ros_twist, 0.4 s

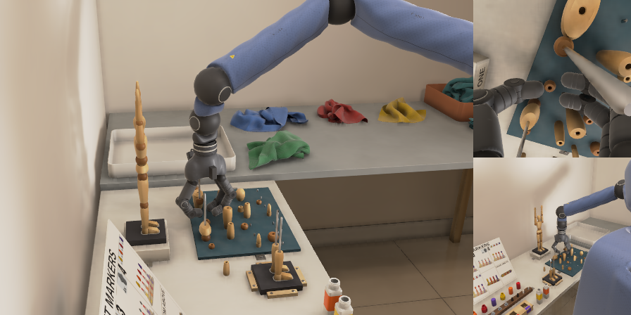R 861 -144 27, 0 0 -100, -70 -71 0, 21, tips 0 -22 158, 15 21 160, -15 21 160. Camera 471 1027 709, 24 -89 -39, -97 -26 2

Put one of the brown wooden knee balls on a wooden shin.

twist: {linear: {x: 0.004, y: 0.005, z: -0.019}, angular: {x: 0.01, y: -0.02, z: 0.02}}
gripper: {position: 0.021}
thumb: {thumb_x: 0.000, thumb_y: 0.000, thumb_z: 0.000}
index: {index_x: 0.000, index_y: 0.000, index_z: 0.000}
middle: {middle_x: 0.000, middle_y: 0.000, middle_z: 0.000}
